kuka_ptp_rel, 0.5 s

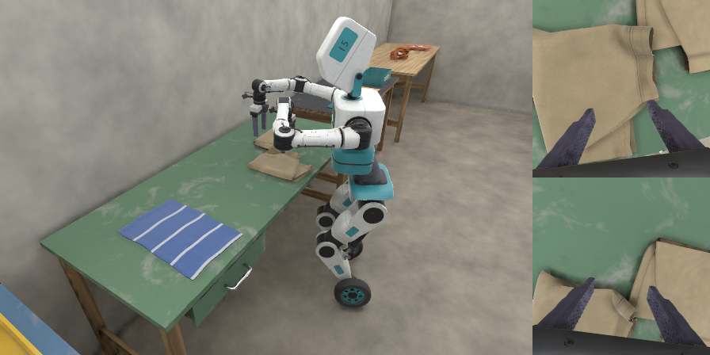R joints 96 29 -83 81 -90 103 72, 532 -170 945, 3 -7 -100, -34 -94 6, 85. L joints 90 14 -81 103 -84 87 64, 368 -53 915, -5 -21 -98, -41 -89 22, 85. Torso joints 290. Base. Camera 254 1509 1681, 12 -84 -52, -99 -13 -2

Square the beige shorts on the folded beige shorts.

R: PTP_REL {A1 -1.46, A2 -16.32, A3 -2.04, A4 -13.62, A5 -1.49, A6 -1.00, A7 5.05}
L: PTP_REL {A1 -0.37, A2 10.53, A3 -0.03, A4 8.42, A5 1.05, A6 2.76, A7 -2.25}
